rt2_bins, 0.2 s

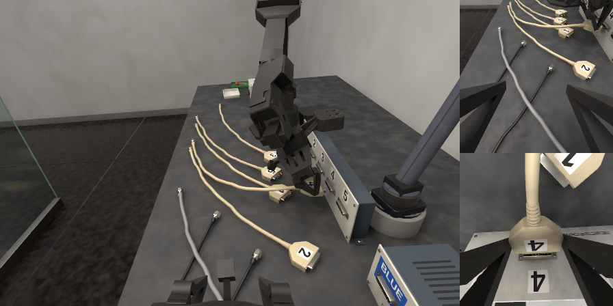R 135 -87 62, -49 11 -87, -21 -98 -1, 52. L 355 126 111, -16 -79 -60, -97 24 -5, 66. Camera 372 306 414, -13 -84 -52, -98 20 -8

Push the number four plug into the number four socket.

0 127 128 128 127 127 128 93 128 128 128 128 128 128 0
